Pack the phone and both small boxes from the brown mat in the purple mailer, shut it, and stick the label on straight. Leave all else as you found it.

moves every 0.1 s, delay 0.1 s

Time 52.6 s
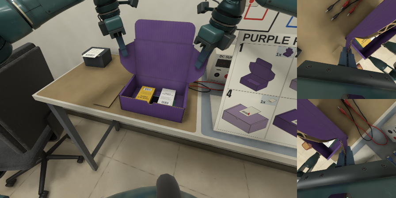C541 R540556353487597519579499562002e597518289 L475554372521597507531500405002e417523313 E507541

R495500496500517500500 L502501494500483499500
R493501495501522500500 L502502492501478499500
R492501495502525501500 L503502491502475498500
R491502495503526501500e496491499 L504503491502474497500
R491502495504526501500e494489499 L504503491503474497500
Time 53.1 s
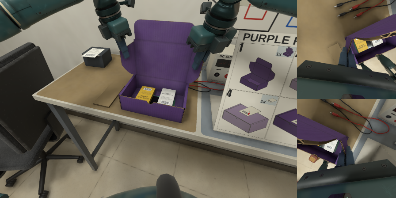C541 R537556351495596526595497530002e596516288 L476554368519596518562503422002e412521311 E507541

R491503495505525501500e494490499 L504504491504475496500
R491504494507524501500 L504505490505476495500
R490505494509524502500 L503506490506476494500
R490506493511523502500 L503508490507476492500e488497493
R491508492513521502500 L502509489509478491500
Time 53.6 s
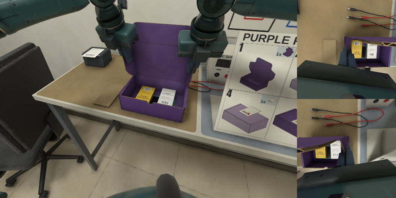C541 R533557349507593537599497490002e592511288 L478555364515592535588503452002e406520308 E507541

R491510491516519501500 L501511488512481491500
R493513489519513499500 L498515487516487491500
R495516487521507496500 L495518487519493492500
R497519486522501494500 L493520488521498493500
R498519487521498493500e486499506 L493520489521502495500
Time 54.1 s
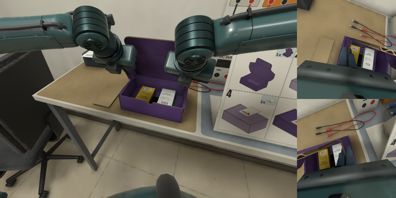C541 R529562344522575563593503464002e587507289 L479561357517574564597497477002e397523303 E507541

R500517489517495492500e486499506 L493517492518504498500
R501513492510495493500 L494513495513505501500
R502509495505497496500 L496508499507503502500
R501505497501499499500
hold
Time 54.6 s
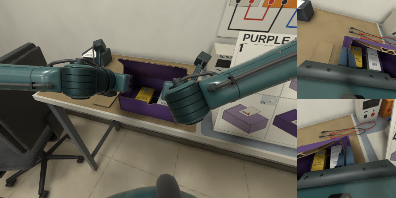C541 R528569339526550583596498471002e580507292 L477567353526550583595501469002e389532299 E507541

L499501502
R501501497498500501540
R499494490498500501540
R496483483498499501540
R499476479494495499540 L499502501
R506474478488492496540
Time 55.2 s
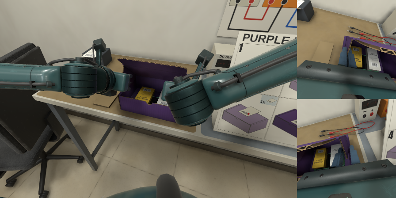C541 R527567336526551582596498471021e581505291 L477567353525551582595501470002e389532299 E507541

R516474480480487492540
R521475482475483490540
R524475483473482490538
R523475482473481490500e529498470
R514473484473480491500
